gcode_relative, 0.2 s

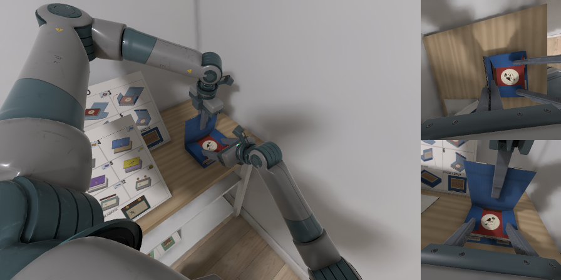R 548 293 40, 26 79 -55, 95 -32 0, 89. L 576 372 95, 6 19 -98, -31 -93 -20, 1. Base. Head 32 46. Camera 121 44 587, 59 37 -72, 53 -85 0

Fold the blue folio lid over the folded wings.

T1 G91 G1 X0.0 Y0.0 Z0.0 A0.0 B0.0 C0.0 S89.0
T2 G91 G1 X0.2 Y-0.8 Z0.4 A0.1 B-0.3 C0.0 S18.5
